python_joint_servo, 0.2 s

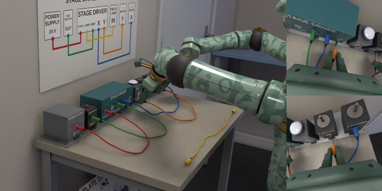R joints 114 42 -108 90 -120 68 -144, 660 -230 57, 50 7 -86, 1 -100 -8, 14. L joints 110 1 -104 67 -123 73 -125, 658 -50 57, 50 -14 -85, 1 -99 16, 13. Torso joints 254. Base. Camera 30 1181 541, 43 -84 -32, -88 -47 6
right.servo_j([1.995, 0.733, -1.886, 1.574, -2.098, 1.184, -2.519])
right.gripper.move(0.014)
left.servo_j([1.924, 0.026, -1.812, 1.175, -2.149, 1.269, -2.176])
left.gripper.move(0.013)
torso.move(0.254)
base.move(0.000, 0.000, 0.000)

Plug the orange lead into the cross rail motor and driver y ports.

right.servo_j([1.983, 0.708, -1.883, 1.556, -2.107, 1.175, -2.503])
right.gripper.move(0.000)
left.servo_j([1.910, -0.010, -1.811, 1.121, -2.144, 1.260, -2.189])
left.gripper.move(0.000)
